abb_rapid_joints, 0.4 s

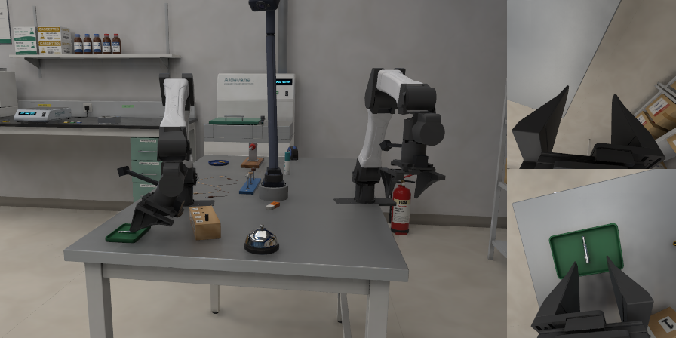R joints 2 19 111 56 112 -76, 360 -395 28, -9 -38 -92, -98 19 2, 50. L joints 0 24 78 78 88 3, 399 291 112, 2 -3 -100, -5 100 -3, 75. Camera 1528 -158 404, -98 6 -19, 6 100 0
T_ROB_R: MoveAbsJ [1.6,19.0,111.4,56.0,112.0,-76.3], vmax, fine, tool0;
T_ROB_R: g_MoveTo 50.0;
T_ROB_L: MoveAbsJ [0.2,23.8,77.6,77.6,88.1,3.1], vmax, fine, tool0;
T_ROB_L: g_MoveTo 75.0;

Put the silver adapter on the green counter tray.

T_ROB_R: MoveAbsJ [0.7,8.5,108.0,66.1,107.8,-78.3], vmax, fine, tool0;
T_ROB_R: g_MoveTo 60.0;
